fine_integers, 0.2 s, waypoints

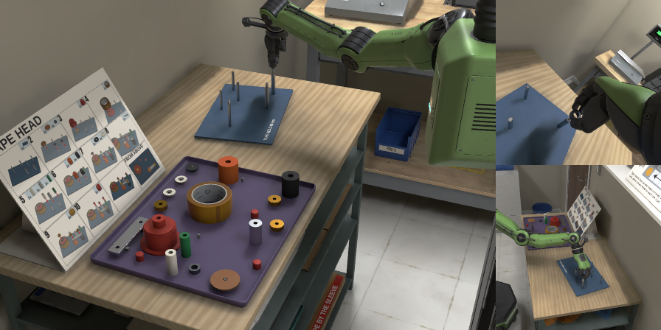R 513 -684 120, 0 0 -100, 4 -100 0, 16, tips 15 31 124, 24 63 126, 6 62 126, -10 43 56. Base. Camera 291 1133 918, 14 -83 -54, -99 -15 -2
51258,-68415,11996,-31376,-661,22,1611,1462,3129,12449,2425,6254,12557,588,6226,12583,-1017,4307,5556,0,0,0

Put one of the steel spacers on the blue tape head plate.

51315,-68450,11210,-31373,-762,13,145,1609,4530,12049,2273,5558,12346,566,5555,12265,-1015,4289,5569,0,0,-1
